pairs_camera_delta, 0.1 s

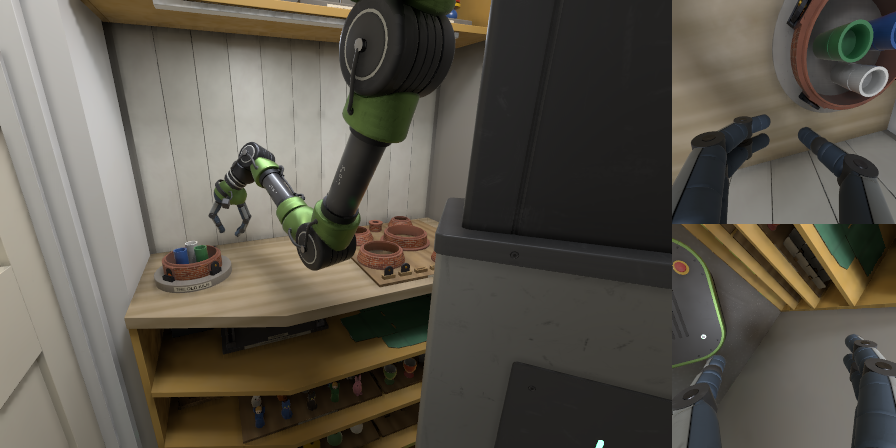R 476 294 697, 10 70 71, 38 -68 62, 126, tips 0 -75 146, 12 74 147, -12 74 147. L -318 15 940, -15 89 43, -99 -12 -10, 30, tips 0 24 146, 12 -23 147, -12 -23 146. Base. Camera 1239, 0 -95 -32

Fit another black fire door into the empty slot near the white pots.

R: position x=+0 y=+0 z=+0 rotation rx=+0.0 ry=+0.0 rz=+0.0 index index_x=+0 index_y=+0 index_z=+0 middle middle_x=+0 middle_y=+0 middle_z=+0 | L: position x=+44 y=+1 z=-6 rotation rx=+19.2 ry=-11.8 rz=-10.0 grip=-1 thumb thumb_x=+0 thumb_y=+0 thumb_z=+0 index index_x=+0 index_y=+0 index_z=+0 middle middle_x=+0 middle_y=+0 middle_z=+0
